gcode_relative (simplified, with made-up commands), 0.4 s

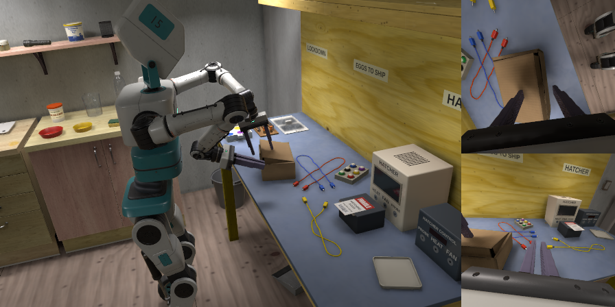R 456 -135 142, 93 -14 -33, -16 -99 -3, 13. L 498 83 107, 23 -3 -97, -97 12 -23, 77. Base. Camera 243 -1508 859, 6 90 -43, 99 -11 -9

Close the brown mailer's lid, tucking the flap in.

T2 G91 G1 X-2.7 Y0.3 Z-20.7 A0.0 B0.4 C0.0 S76.5
